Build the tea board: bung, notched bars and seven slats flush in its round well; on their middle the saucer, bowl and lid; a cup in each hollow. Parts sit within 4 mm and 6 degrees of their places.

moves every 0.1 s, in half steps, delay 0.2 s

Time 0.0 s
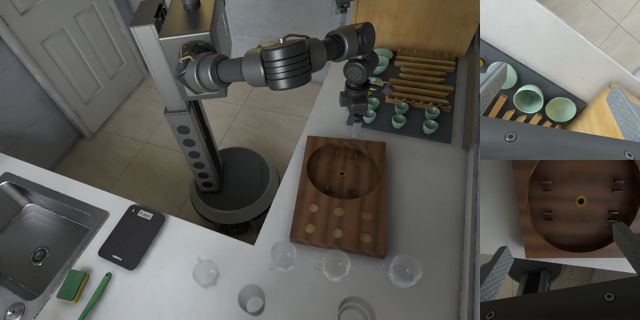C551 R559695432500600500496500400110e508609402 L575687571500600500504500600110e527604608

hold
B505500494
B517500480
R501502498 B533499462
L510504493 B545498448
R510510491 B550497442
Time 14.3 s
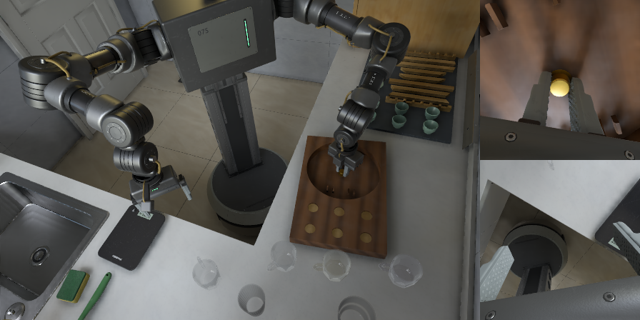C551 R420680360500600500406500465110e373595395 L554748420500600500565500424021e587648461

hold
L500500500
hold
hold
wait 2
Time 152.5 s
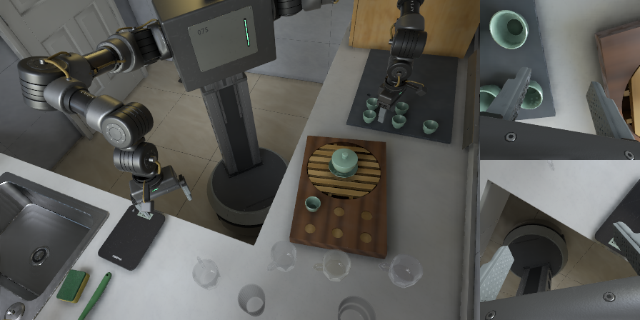C551 R420680360500600500406500465110e372595395 L604724467500600500430500429063e614627520

L578518579
L566516566
L548510548
L533508534
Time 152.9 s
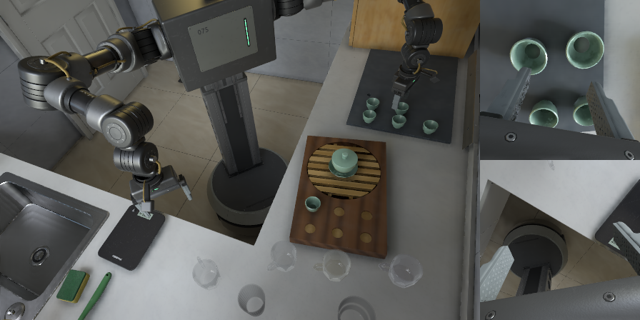C551 R420680360500600500406500465110e372595395 L621728483500600500430500429063e613631537

L518504518
hold
hold
hold
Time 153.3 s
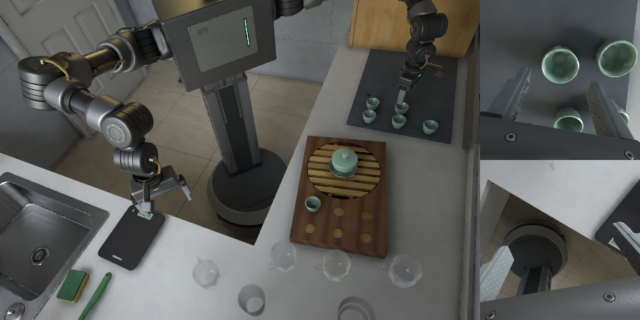C551 R420680360500600500406500465110e372595395 L625729488500600500430500429063e613632541

hold
L500508500
L500520500
L499538498
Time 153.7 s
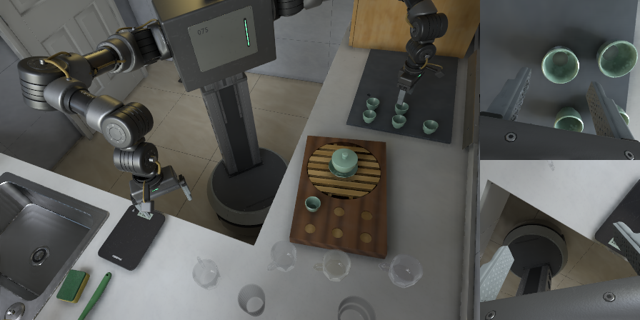C551 R420680360500600500406500465110e372595395 L625729488500600500430500429063e613632541

L499552498
L500552500
L500544500
L500532500
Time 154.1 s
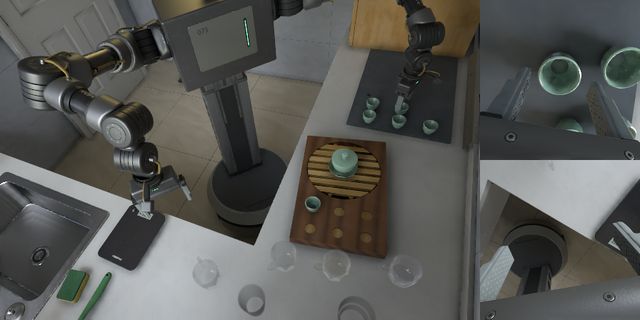C551 R420680360500600500406500465110e372595395 L625739488500600500430500429063e613634536

L498522501
L498512501
L500504500
hold
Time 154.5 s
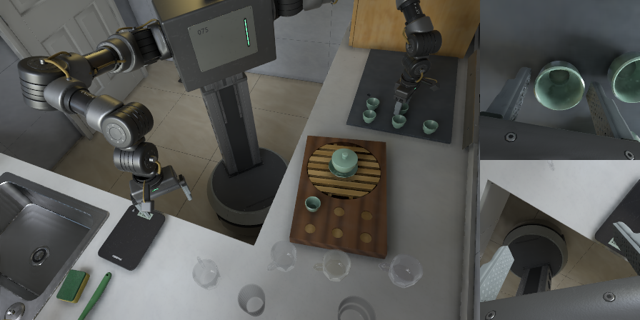C551 R420680360500600500406500465110e372595395 L625744488500600500430500429063e614635534

L501498502500500500483
hold
L500500500
hold
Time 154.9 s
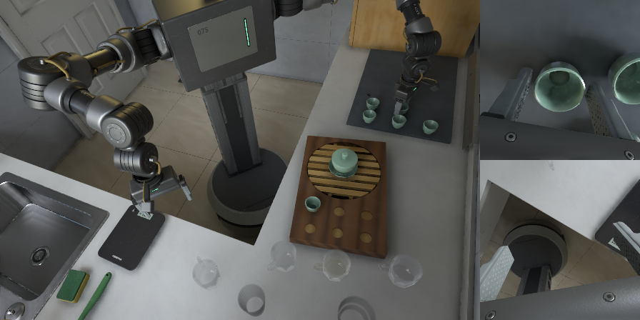C551 R420680360500600500406500465110e372595395 L625744488500600500430500429048e614635534

hold
hold
L500484500
L499466498
L494438493
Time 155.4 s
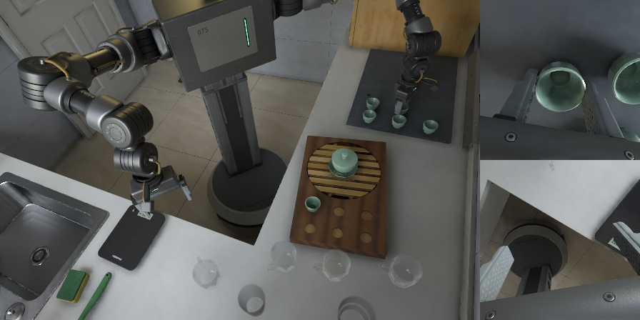C551 R420680360500600500406500465110e372595395 L625743488500600500430500429048e614635535

L484416482
L465410454
L444420425
L426444401
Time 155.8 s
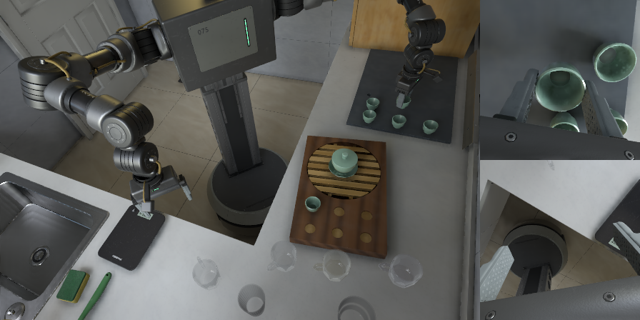C551 R420680360500600500406500465110e372595395 L620726482500600500430500429048e613632538

L419470391e501476391
L414486386
L414488388
L412490389
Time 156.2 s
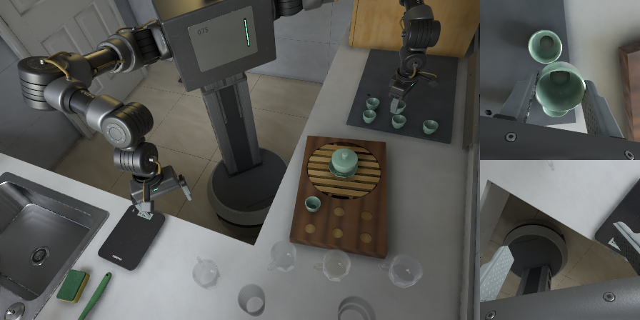C551 R420680360500600500406500465110e372595395 L604720460501600500430501429048e614627518

L414490388
L412492387
L412492387e450490375
L412490387e438490377
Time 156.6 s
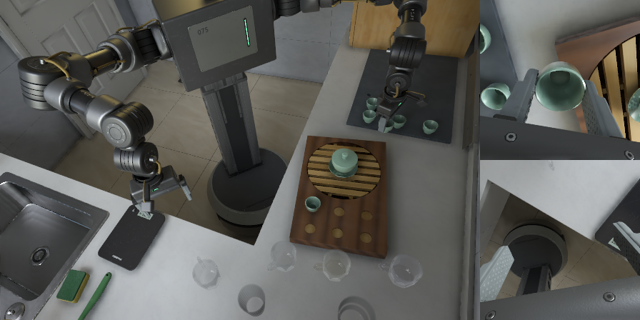C551 R420680360500600500406500465110e372595395 L589718440500600500430500429048e608626492

L414490388e429478381
L414490388e417482385
L415488385e414486394
L414492388e406498401
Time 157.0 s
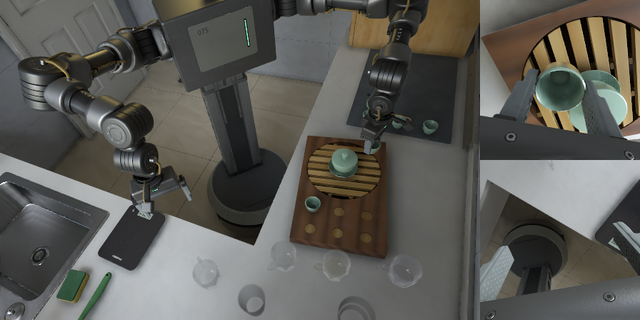C551 R420680360500600500406500465110e372595395 L572716417500600500430500429048e594623467

L414492388
L415500390
L417512391
L428540407
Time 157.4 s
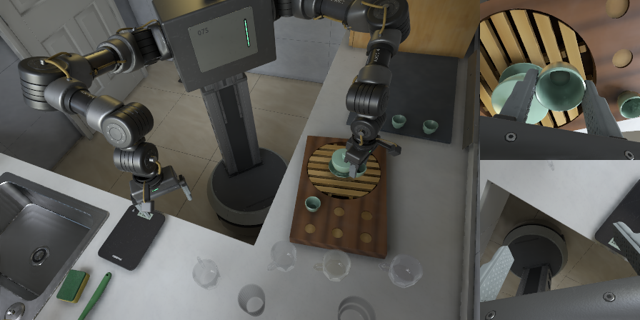C551 R420680360500600500406500465110e372595395 L555715394500600501430500429048e573624447

L445566429
L468580457
L490576482
L503562497
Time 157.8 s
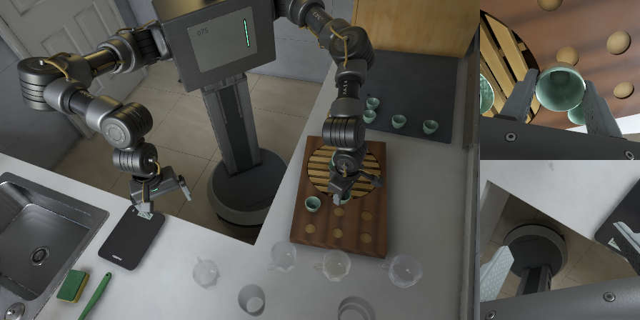C551 R420680360500600500406500465110e372595395 L542728378500600501430500429048e549635435

L504542501
L502526499
L500520500
L502512499
